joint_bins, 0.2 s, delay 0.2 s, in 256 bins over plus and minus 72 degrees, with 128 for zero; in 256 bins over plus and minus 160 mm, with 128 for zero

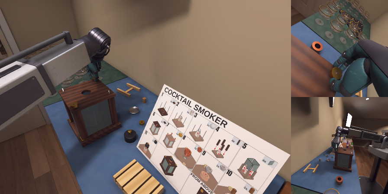R joints -10 97 142 34 -81 -67, 672 215 1079, 0 0 -100, 25 97 0, 24, tips 15 27 122, 24 65 123, 6 66 123, -9 31 78, -18 32 70. Torso joints 706. Base. Camera 251 -439 1457, 65 52 -56, 61 -79 -2

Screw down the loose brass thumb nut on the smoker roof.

126 128 113 120 139 148 17 128 130 128 128 127 128 128 127 127 128 127 126 128 128 126 128 128 128 128
